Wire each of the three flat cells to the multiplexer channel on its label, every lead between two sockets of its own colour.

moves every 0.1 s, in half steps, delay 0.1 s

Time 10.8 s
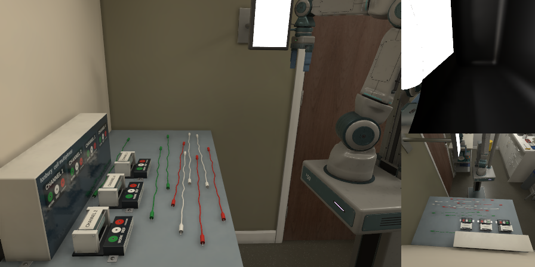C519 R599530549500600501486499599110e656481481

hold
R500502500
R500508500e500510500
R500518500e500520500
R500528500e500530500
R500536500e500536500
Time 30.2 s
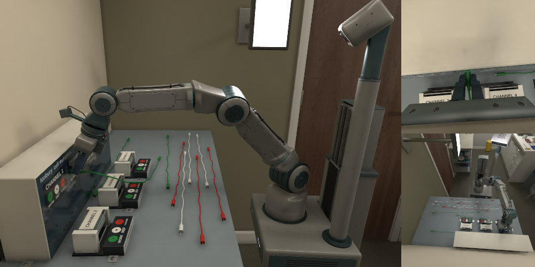C519 R410596434457590499496500600011e521548453

hold
hold
hold
R502496502
R512482502500498498500
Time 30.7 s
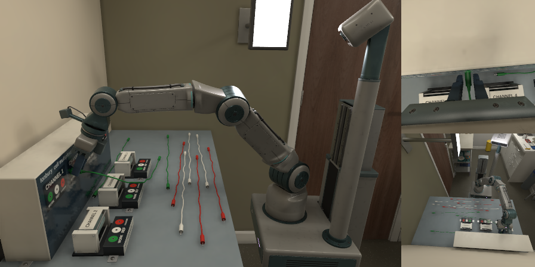C519 R410597434457590499496500600021e521548453

R526466505500494496500
R541460521502486490500
R549466540501478482500
R546486557503472478500
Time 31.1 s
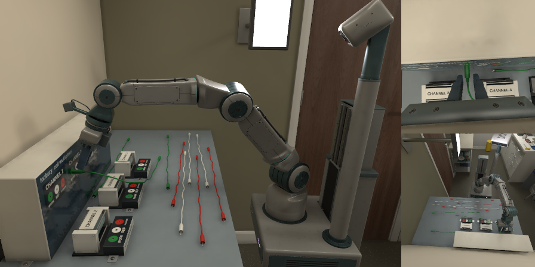C519 R415591436461592497491499600021e524544456

R540506565505470476500
R534518567507470476500
R532524571507470476500
R530526571509470476500
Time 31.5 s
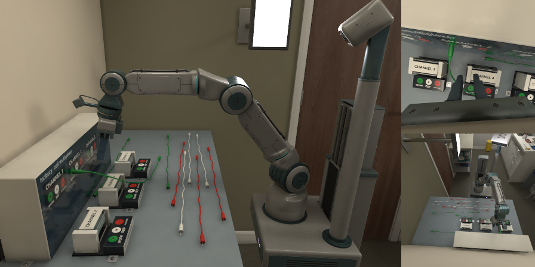C519 R423590447475597494472499596021e524542464

R530526573511470478500
R530526571511470478500
R530524573513470478500
R528524573515470479500
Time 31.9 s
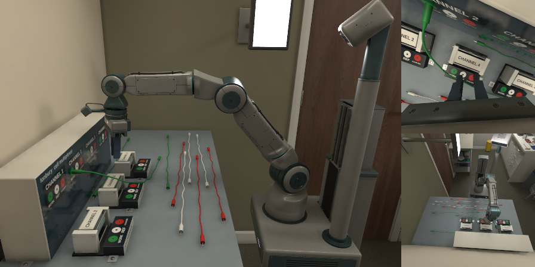C519 R431596464496600498449500586021e521543470

R528524573515470481500
R528522575515470481500
R527522575517470481500
R527524575519470483500
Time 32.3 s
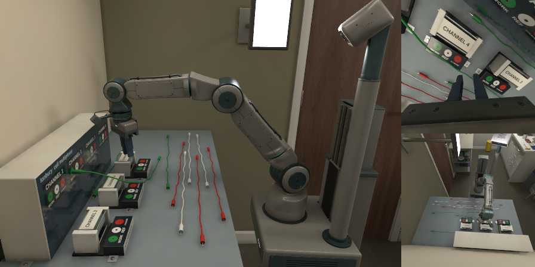C519 R437601480509599509431500572021e520544473

R527524575520468485500
R527522577522468485500e508494498
R525520577522470487500
R525520575522470489500
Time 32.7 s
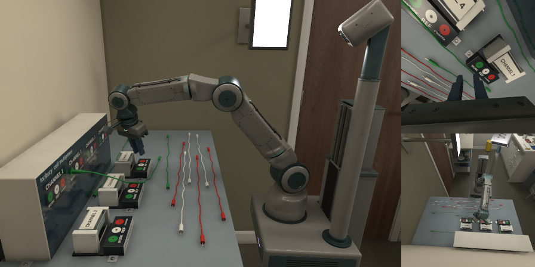C519 R443606497517595526416500554021e521543475

R525520577522470489500
R523520577524470491500
R521520575524470493500
R520522573524470493500
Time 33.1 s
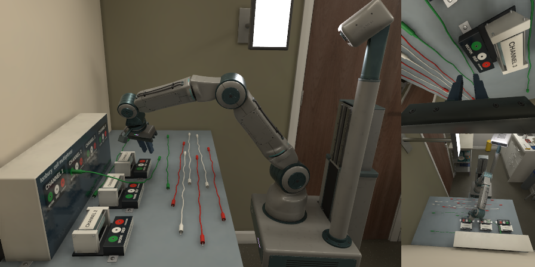C519 R448611513516588545406500533021e524540475

R518526573524470495500
R514532568524470497500
R512534560522472497500
R505534544518478499500
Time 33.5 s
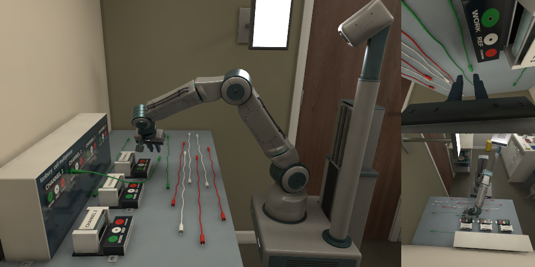C519 R451616527509579560401500514021e528537476

R501530528514484502500
R498518510508492500500
R500506502
R500500500500500500500
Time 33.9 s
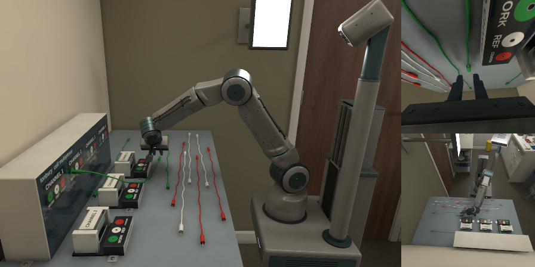C519 R453623535499571570400500499021e528538475

hold
R500502504
R499514518
R499528532
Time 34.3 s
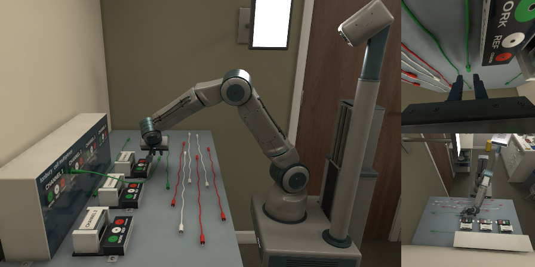C519 R452623536499571570400500499021e527538475

R499536536
R499534532
R499528526
R499520518502500500495
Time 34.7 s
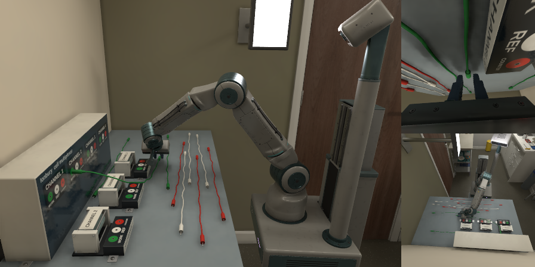C519 R452630543499571570400500499021e523541477

R500512510
R500506506
hold
hold
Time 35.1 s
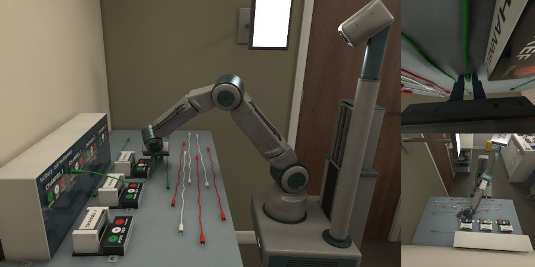C519 R452633545499570571400500499015e521542477

R500500500500500500485
hold
hold
hold
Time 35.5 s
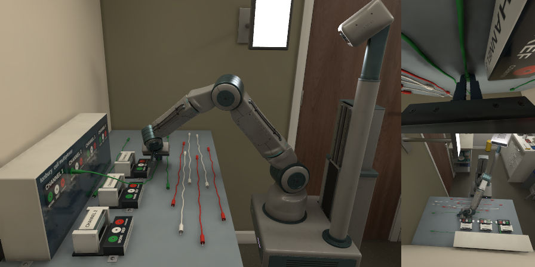C519 R452633546499570571400500499007e521542477

hold
hold
R500496500
R500484496
R500468490
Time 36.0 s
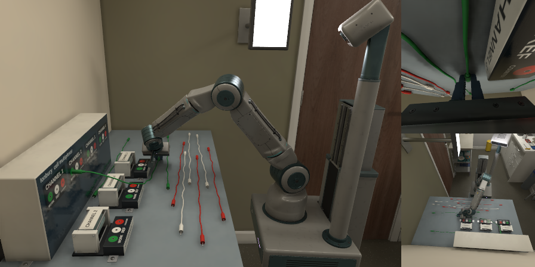C519 R452633546499570571400500499010e521542477

R500454486
R500450486
R500466490
hold
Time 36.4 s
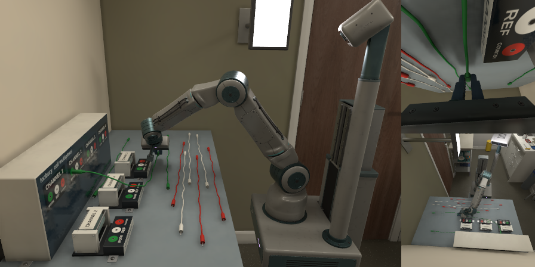C519 R452624543499571571400500499011e525539477

hold
hold
R501482484490504500500
R501466464480508501500
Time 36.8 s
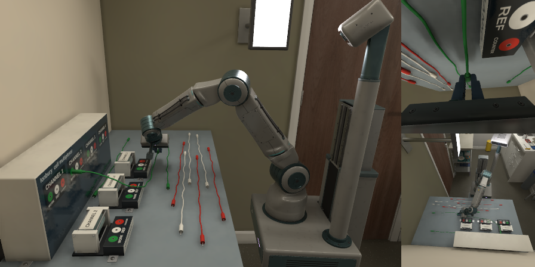C519 R452622542499570571400500499011e526538477

R502466432472510503500
R501482404468512503500
R500490388464514503500
R498494384462514503500
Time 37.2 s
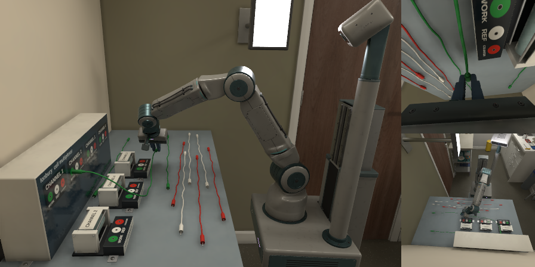C519 R452616529502582557400499506011e531535479

R498496382462514503500
R498496380464514505500
R498496380464514507500e514494488
R498496380464514509500
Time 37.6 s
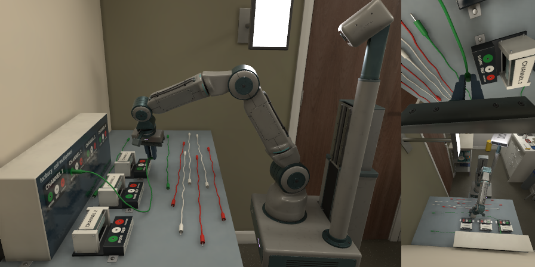C519 R452615504504594533401499517010e533534478

R496496382464514509500
R496494384462514509500
R496492382462514511500
R496492382464514513500
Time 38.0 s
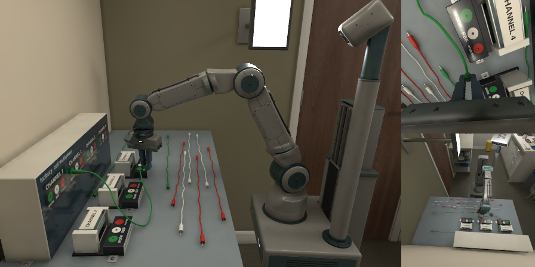C519 R451614478500600506404498527010e536532476

R494492382466516513500
R494490384466516513500
R494490384466514515500
R494490384466514515500
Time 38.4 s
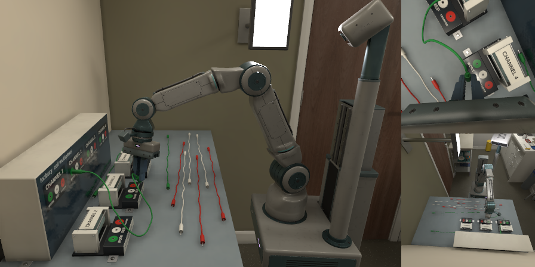C519 R449612452489598482408497539011e540530475

R494488384467514517500
R492490386467514517500
R492490386469514519500
R490496388469514519500
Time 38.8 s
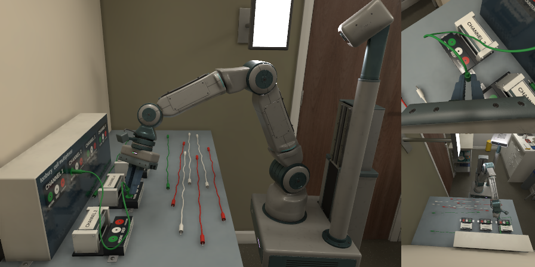C519 R448610427475589461413497549011e544529473

R490510394471514519500
R487526408475512517500
R486542438482508513500e472514489
R489546470490504508500
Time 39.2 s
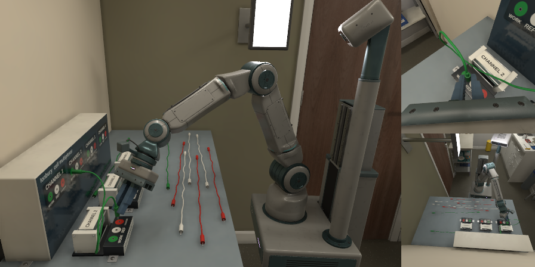C519 R446612405460574447419497558011e542530470

R496530488496502504500
hold
R500502502
hold
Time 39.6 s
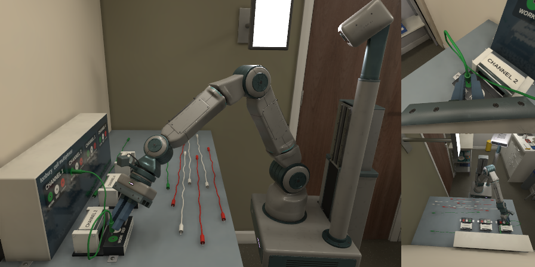C519 R444618400456570445420497560011e538532470

hold
R500504500498500498500
R500508502496500498500
R500510502496500498500
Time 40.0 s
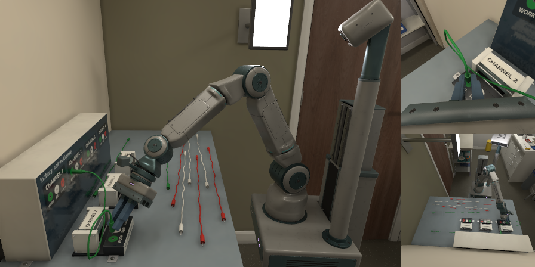C519 R444618401456570444420498560011e537532470

R500510502
R500510500
R500512500
R500512500
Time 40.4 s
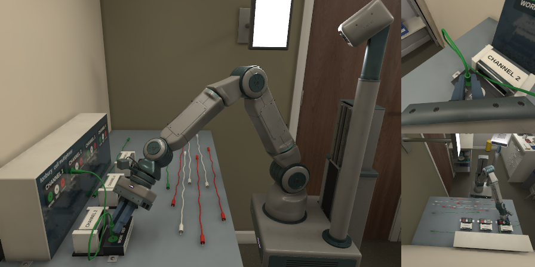C519 R444621401456570443420500560011e536533471

R500512500
R500514500
R500518500
R500518500
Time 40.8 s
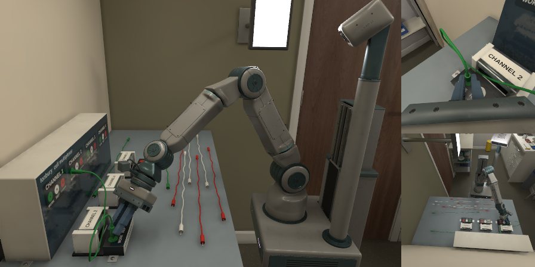C519 R444622401456569443420499560011e534534472

R500520500
R500524500
R500528500
R498532500
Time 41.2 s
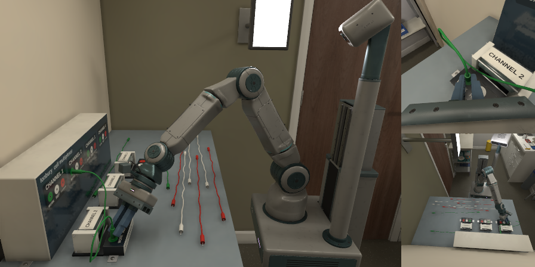C519 R444623401455569442420499560011e533534474

R500530500
R500534500502500498500
R498502498500500500500
hold
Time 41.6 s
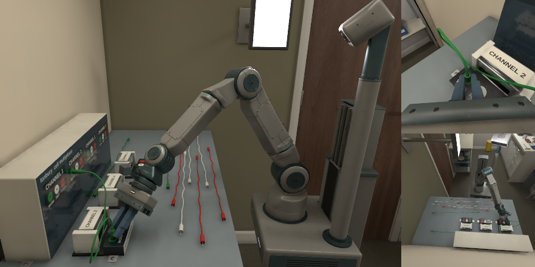C519 R444624401455567442420499561011e531535476

R498502498
hold
hold
hold
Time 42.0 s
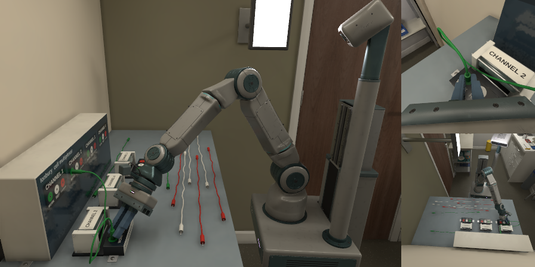C519 R444624401455568442420499560011e532535475

R498500500
hold
hold
R498500500500500500510
R498500500500500500509
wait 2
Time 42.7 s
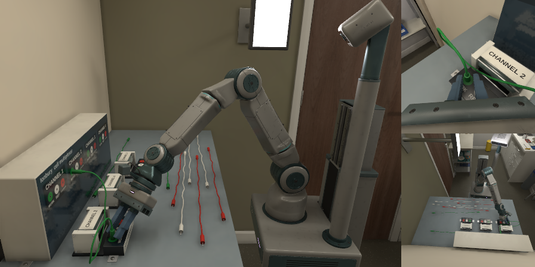C519 R444624401455568442420500560020e532535475

R504490506
R513476516
R521460535
R528448553
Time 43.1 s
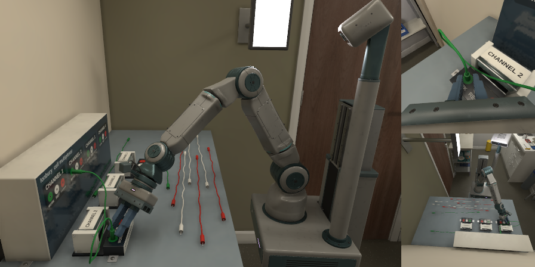C519 R444623401456568442420500560020e534533475

R530444571500498498500
R527448585502494498500
R523458597506488496500
R525466603508478494500
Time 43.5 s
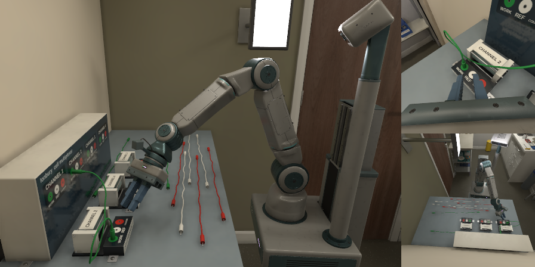C519 R451611416457569441419499559020e548527480

R525476605510472494500
R524484607512470494500
R524490609514470494500
R526496611514468494500
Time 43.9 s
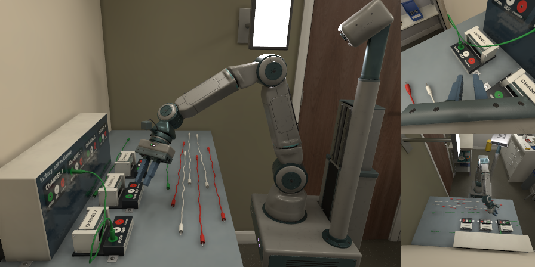C519 R457605439470574440410499543020e554525485

R526502611514468494500
R524508611514470496500
R524516609514470496500
R524524609512470496500
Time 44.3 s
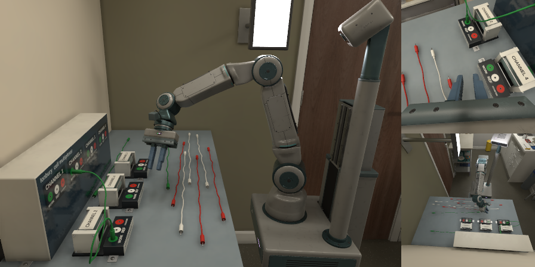C519 R462605462486581443402499522020e553525489

R521536603512470498500
R521546593514470500500
R518552565512474500500
R511554530510482500500
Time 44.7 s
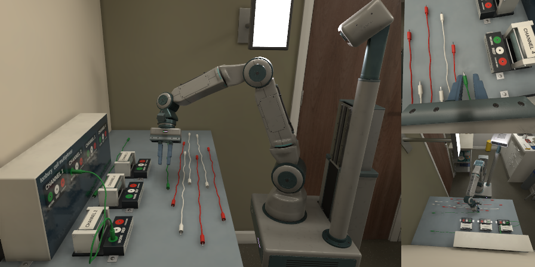C519 R467612484500586449400500500020e547528495

R506544506506488500500
R502520498
hold
R500500500
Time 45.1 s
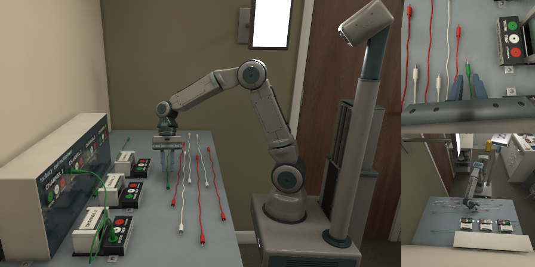C519 R469621488505588453401500490020e543530497

hold
R500510494
R501526484500498500500
R503538476
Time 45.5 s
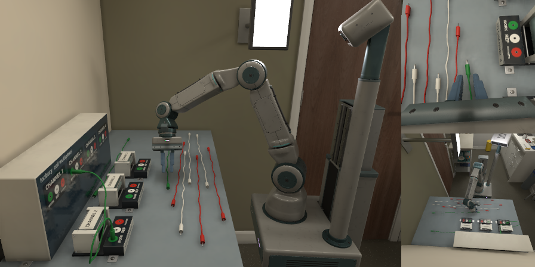C519 R469622487505588453401500490020e543530497

R501542476500498500500
R501538480
R502530486
R502518492502500500496
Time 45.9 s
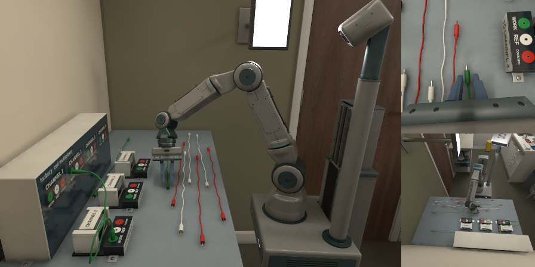C519 R469631482506588453401500489020e540531497

R500510496
R500504498500500500500
hold
R500500500
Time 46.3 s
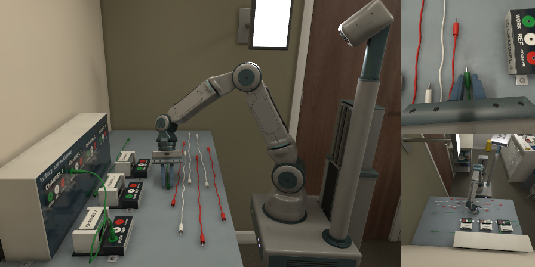C519 R469633482506588453401500488016e539532497

R500500500500500500484
hold
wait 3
R500498500
R500496500
